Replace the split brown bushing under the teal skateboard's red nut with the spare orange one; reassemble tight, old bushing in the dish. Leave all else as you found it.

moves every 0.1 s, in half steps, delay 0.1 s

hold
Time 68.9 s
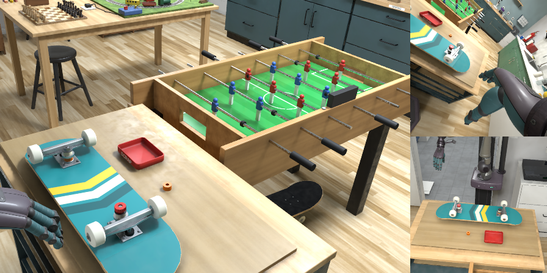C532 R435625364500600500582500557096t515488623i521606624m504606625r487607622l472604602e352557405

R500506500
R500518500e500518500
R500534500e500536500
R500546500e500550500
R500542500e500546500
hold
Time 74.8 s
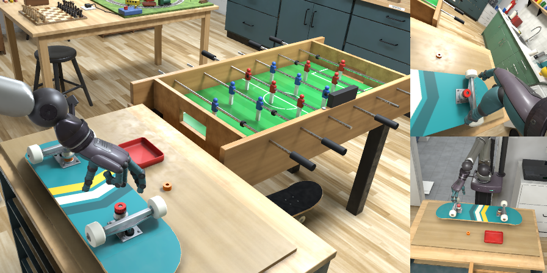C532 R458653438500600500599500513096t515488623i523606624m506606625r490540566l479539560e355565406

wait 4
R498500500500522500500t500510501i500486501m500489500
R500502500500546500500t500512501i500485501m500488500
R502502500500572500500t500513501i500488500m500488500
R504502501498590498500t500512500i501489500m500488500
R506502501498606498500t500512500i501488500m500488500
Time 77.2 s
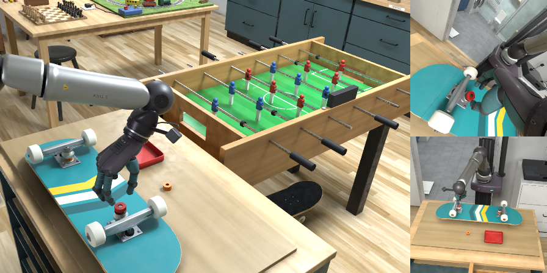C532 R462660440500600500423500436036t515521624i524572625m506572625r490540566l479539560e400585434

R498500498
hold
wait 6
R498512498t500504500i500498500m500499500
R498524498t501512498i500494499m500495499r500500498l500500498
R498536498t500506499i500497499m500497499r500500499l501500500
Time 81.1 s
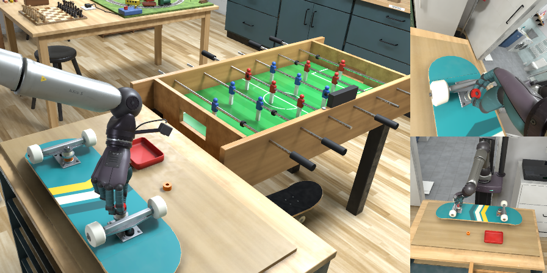C532 R461668440500600500495500400017t515529624i523562625m506560625r491541557l478541552e391579432

R500498498500350500500
R500498498500350498500
R500498500500354498500i498489496m499489495r500502499
R498500500500358498500
R498500502500368498500
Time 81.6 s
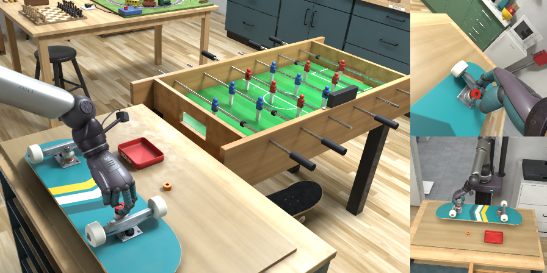C532 R461668440499600500581501442017t515529624i524561625m506560625r490543556l478542551e374569419

R498500502500388498500
R498500502500408498500
R498500500500424498500
R498500500502430500500
R498500500502432500500
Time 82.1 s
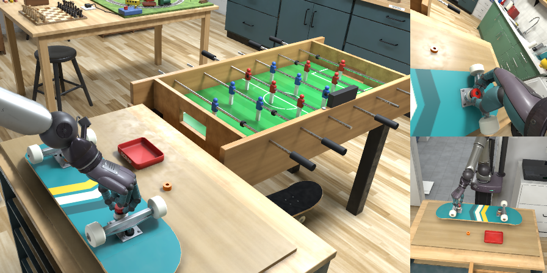C532 R461668440500600499600500508016t516530624i524562625m506560625r490543556l478542551e366566409

R498500500502432500500t500523492i498487495
R498500500502432500500
R498500502502432500500e533512433
R498500502502420500500
R498500502502402502500
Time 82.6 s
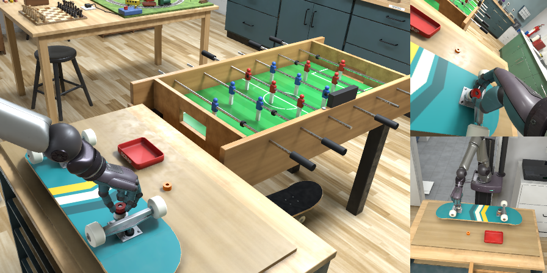C532 R462668440500600498583501555016t515530624i524562625m506560625r490543556l478542551e371567398

R498498502504380503500
R498498502504364503500
R498498500506356503500
R498498500504352503500
R498498498504350503500
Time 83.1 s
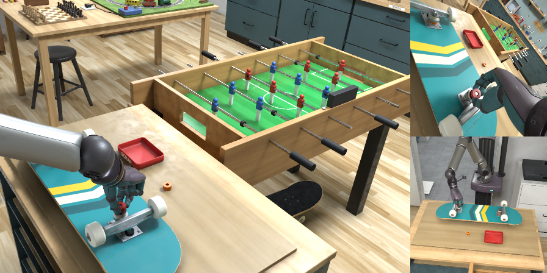C532 R462667440500600499522501598016t514529624i524561625m506560625r490543556l478542551e385575381

R498498498502350502500
R498498498502350502500
R498498498502352502500
R498498498500352502500
R498498498500352502500
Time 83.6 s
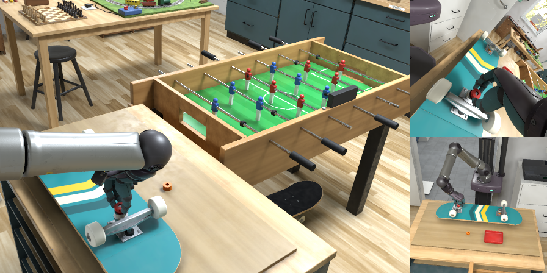C532 R461667440501600500422500563016t514530624i524561625m506560625r490543556l478542551e413596379

R498498498500368502500
R498498498500410502500t503524492
hold
R500498498498482500500
hold
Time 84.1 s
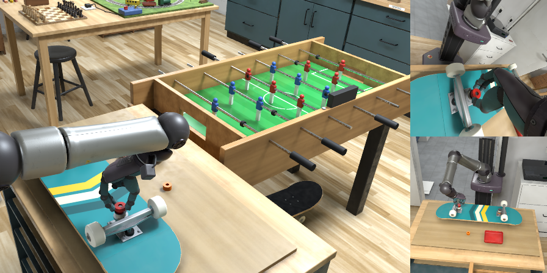C532 R461667440500600500400500509016t514530624i524561625m506560625r490543556l478542551e421603388

hold
R498498498500500500500
hold
Rt501515496i498492498m500493497
Rt500503500i500499500m500499500
R498498498500504500500t500498500i500502500m500502500
R498500498500510500500t500497500i500504500m500503500
R498500498500522500500t500494500i500506500m500508500r500499501l500499501
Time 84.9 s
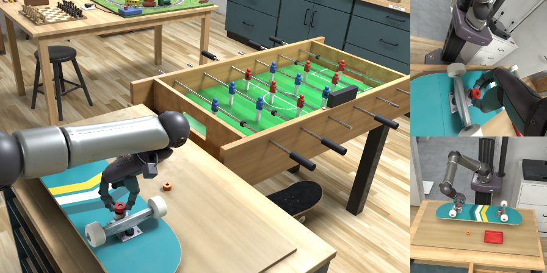C532 R461667440500600500400500508020t514528624i524563625m506562626r490543556l478542551e422603388

R498500500500540498500t501495500m500508500r500499502l500500503
R498498500500566498500t501498500i500503500m500505500r500498506l500499504
R498498500500598498500r500499504l501498506
R498498500500624500500m500499500r500497504e436452433
R498498500500640500500i499500500r500498503l500500502
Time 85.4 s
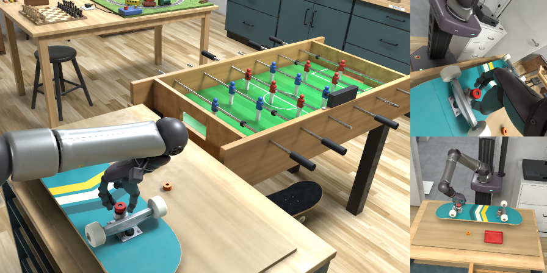C532 R462668440500600500407500538032t515524624i524569625m506571626r490541561l478541556e418600383

R498498500502648500500r500499503l500500502
R498498500502650500500
R498498500502652500500
R498498500502652500500r500501501l501499501
R498500498500652500500r500501501
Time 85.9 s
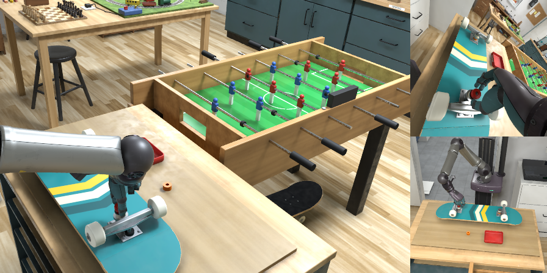C532 R461667440500600499488500599031t515524624i523569625m506570626r490539564l478540559e394582375

R498500498500652498500r500501501
R498500498500644498500
R498498498501624496500
R498498498501602496500
R498496498500586498500
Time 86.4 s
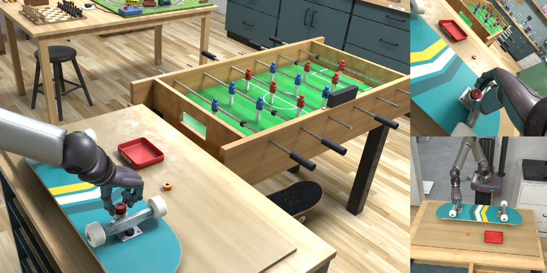C532 R461668440499600499568501573031t515524624i523569625m506570626r490540566l479539560e376569390

R498496498500578498500
R498494500500574498500
R498494500500572498500
R500494500500572498500
R500496500500574498500
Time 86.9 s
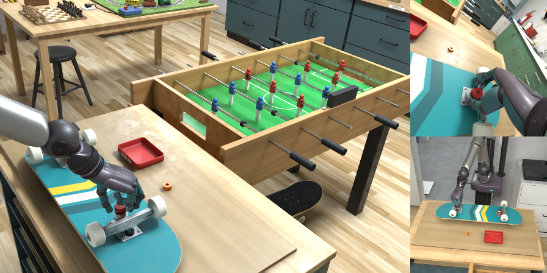C532 R461668440499600500597501523031t515524624i523569625m506570626r490540566l479539560e366566407

R500498498500582498500
R502496498498592498500
R502496498498604498500
R502496498498620498500
R502496498498634498500e566526564
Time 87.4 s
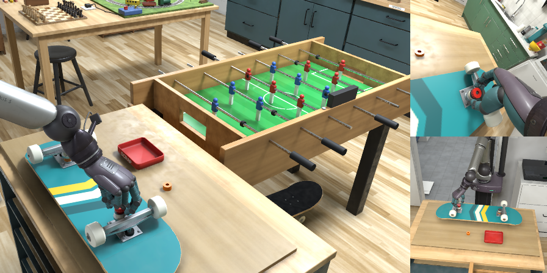C532 R461667440499600500594501465031t515524624i523569625m506570626r490540566l479539560e369567416

R500498498498644498500
R498498500498650500500
R496500501498652500500
R496500501500652502500
R496502501500650502500
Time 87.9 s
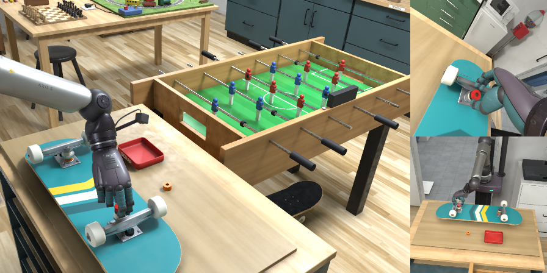C532 R462667439501600500525500403031t515524624i523569625m506570626r490540566l479539560e385575430

R496502501502650502500
R498502502502650502500e591566525
R498502502502638502500
R500500500502596502500
R498500500502554502500
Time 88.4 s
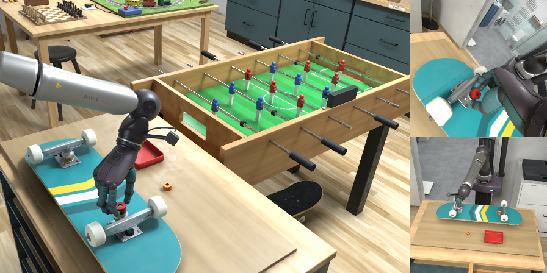C532 R461667440501600499433500425031t515524624i523569625m506570626r490540566l479539560e400586436

hold
R498500500
hold
hold
Rt500505500i500495500m501495500
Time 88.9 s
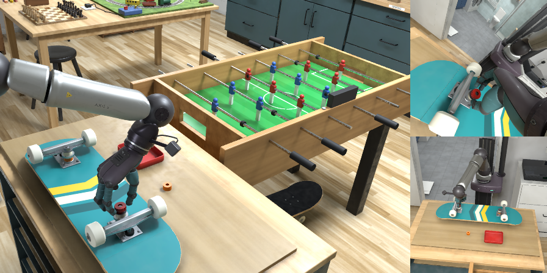C532 R461667440500600499423500437031t515524624i523569625m506570626r490540566l479539560e402587436

hold
R498500500502498500500t500505500i500495500m500494500
Rt500504500i500495500m500494500
R498498498500492500500t500499500i500495500m500494500
R498498498500484500500t500503499i500499499m500498499
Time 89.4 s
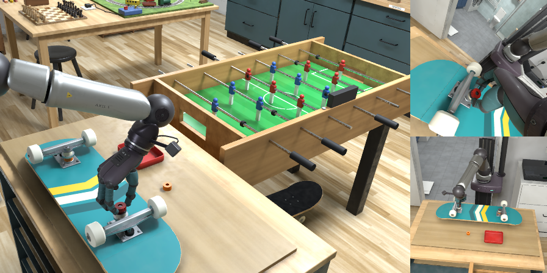C532 R461667440500600500423500436020t515528625i524563626m507563626r490540566l479539560e401587435

R500500500500466500500t501508498i500498499m500498498r500500499l500500498
R500500498500444500500t501513496i499496498m499496497r500500497l500500497
R500498498500412500500t501512497l501500497
R498498498500384498500i499494498m500494498r500500497l501500497
R498498498500364498500m500495498r500500497
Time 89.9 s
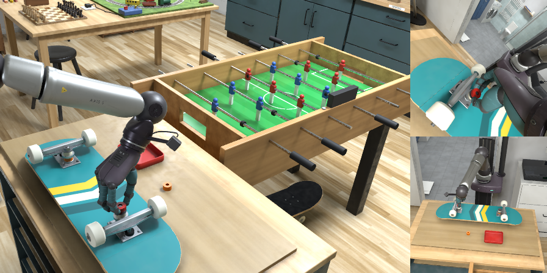C532 R461668440500600500442500419018t515530624i523564625m506562625r490540563l479539557e398585436

R498498498500354500500r500500497l500500498e415438451
R500498498500350500500r500500497l500500498
R500498498498350500500
R500498498500350500500t500511497r500501497l500501498
R500498500500350500500
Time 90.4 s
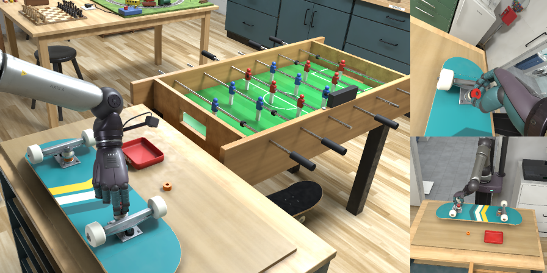C532 R461667440500600500542501409018t515529624i523563625m506561625r491540559l479539554e378571424

R500498500500354500500
R498498500500360498500m500496499r499501499l500501499
R498498500500378498500
R498498500501398496500
R498498500500416498500r500502499l500501499
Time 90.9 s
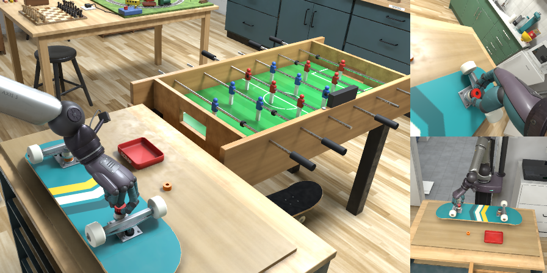C532 R461667440499600500598501479018t515530624i524563625m506562625r490541557l478541552e366566412

R498498500502428498500
R500500498502432498500
R500500498502432498500
R500500498500432498500
R500498500500430500500
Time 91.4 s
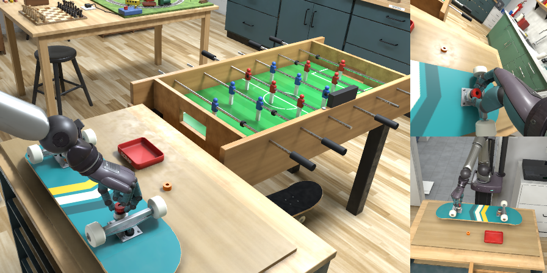C532 R461667440499600500597501524018t515530624i524563625m506562625r490543556l478542551e366566406

R500500500500428500500e537510435
R500500500502414500500
R500498500502396500500
R500498500504378501500
R498498500504364501500
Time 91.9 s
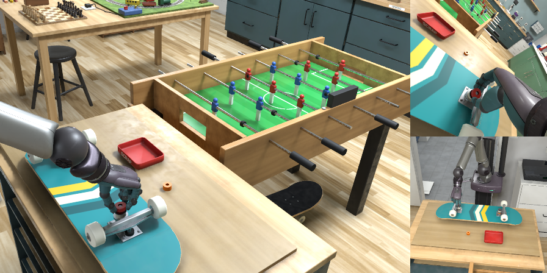C532 R461667440499600499567501574018t515530624i524563625m506562625r490543556l478542551e377570390

R498498500504356501500
R498498500502350498500
R498498500502350500500
R498498500502350500500
R498498498500350500500
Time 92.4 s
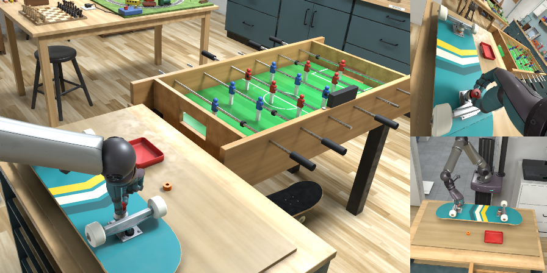C532 R461667440500600500477500597018t515529624i523563625m506561625r490543556l478542551e400585377

R498498498500350500500
R498498498498350500500
R498500500498350502500
R498498500498378502500
R498498500498422502500
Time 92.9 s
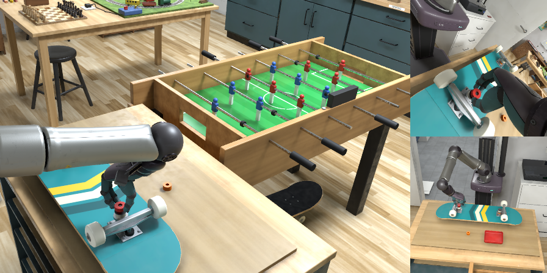C532 R461667440501600501405500532018t515529624i524563625m506562625r490543556l478542551e419599386

hold
hold
hold
hold
hold
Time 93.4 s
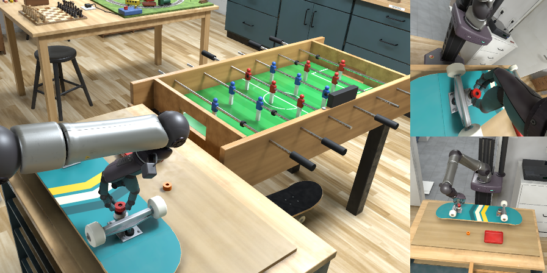C532 R461667440500600500400500509019t515529624i524563625m506562625r490543556l478542551e420601389

Rt500505499i500497500m500498499
Rt500499500i500501500m500501500
R498498498500506500500t500498500i500502500m500502500
R498498498500514500500t500496500i500504500m500504500
R498500498500534500500t500495500i500505500m500508500r500498502l500499502
R498500500500556500500t500497500m500506500r500499504l500499503
R498500500500590500500r500497504l501498506
R498498500500616500500r500499506l500499504
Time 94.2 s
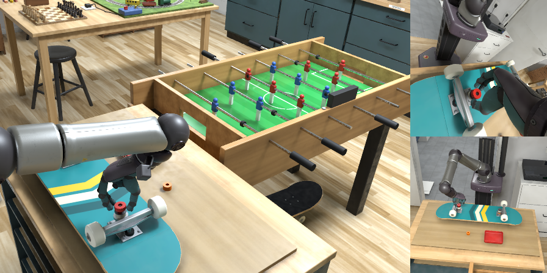C532 R461667440500600500404500527031t515524624i524569625m506570626r490542559l478541553e418598386

R498498500500636500500r500500504l500500503
R498498500500646500500r500500504l500500502
R498498500502650500500
R498498500502652498500r500500502l501500501
R498498500500652498500l501500501
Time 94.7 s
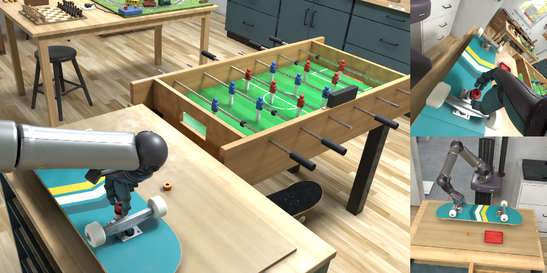C532 R461667440500600499462500593031t515524624i524569625m506570626r490540565l478540558e399584377

R498498498500652498500r500500501
R498500498500652498500l500499501
R499500496500648498500
R499500496500630498500
R498498498500608498500
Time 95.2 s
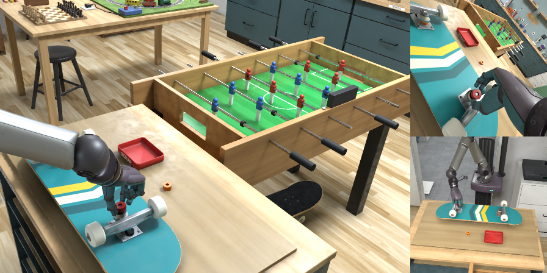C532 R461667440499600499558501581031t515524624i524570625m506570626r490540566l478539559e376569391

R498496498501590496500
R498496500500580498500
R498496500500576498500
R500496500500572498500
R500496500500570498500
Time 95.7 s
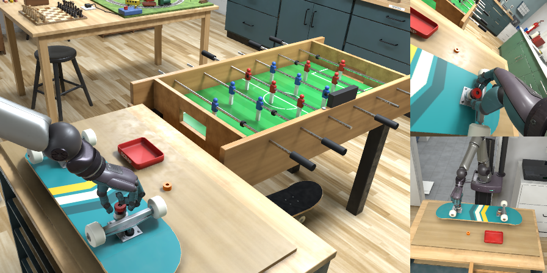C532 R461668440499600500594501534031t515524624i524570625m506570626r490540566l478539560e367566405

R500494500500570498500
R500496500500576498500
R502496498498588498500
R502496498498598498500
R502496498498614498500
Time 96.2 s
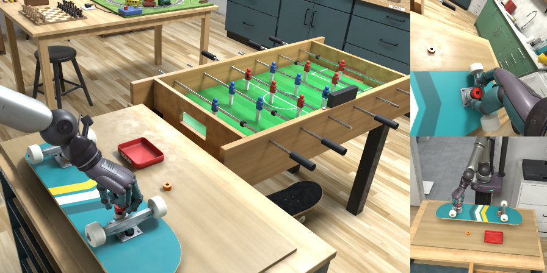C532 R461667440498600500599502484031t515524624i524569625m506570626r490540566l478539560e367566413

R502496498499628496500
R500498498498642498500e573532573
R500498500498648498500
R498500500498650500500
R496500501500650500500
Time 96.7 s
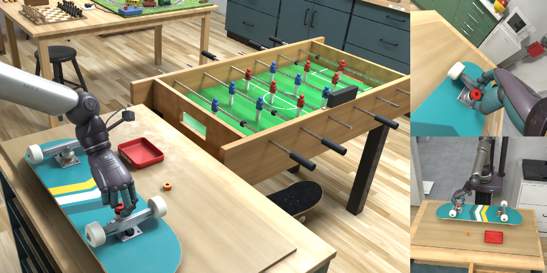C532 R462667440501600500551500414031t515524624i524569625m506570626r490540566l478539560e379572427

R496502501500650502500
R496500501502650502500
R496502501502652502500e596566532
R498502502502648502500
R498500500502614502500
